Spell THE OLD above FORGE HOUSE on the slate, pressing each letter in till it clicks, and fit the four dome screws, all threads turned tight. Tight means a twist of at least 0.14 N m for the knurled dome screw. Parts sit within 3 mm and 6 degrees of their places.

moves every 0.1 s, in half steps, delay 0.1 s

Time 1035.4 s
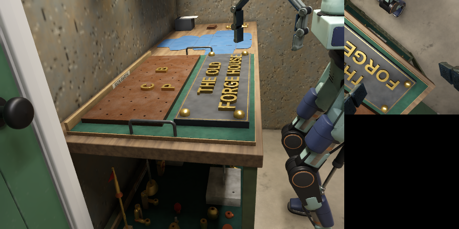C527 R549544413500600500565501424138e607431463

done
